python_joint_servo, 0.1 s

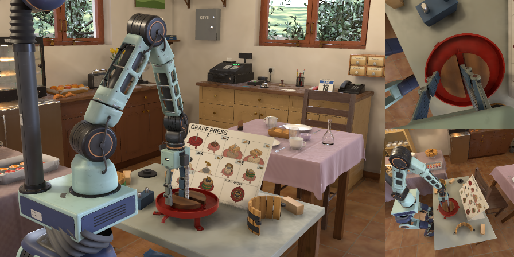R joints 17 26 15 132 -17 24 -78, 377 -24 84, 0 0 -100, 100 0 0, 64. Torso joints 328. Base. Camera -727 -914 674, 78 58 -23, 60 -80 1
arm.servo_j([0.300, 0.451, 0.260, 2.312, -0.291, 0.411, -1.367])
arm.gripper.move(0.064)
torso.move(0.328)
base.move(0.000, 0.000, 0.000)

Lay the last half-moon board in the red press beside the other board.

arm.servo_j([0.300, 0.451, 0.258, 2.312, -0.293, 0.411, -1.367])
arm.gripper.move(0.073)
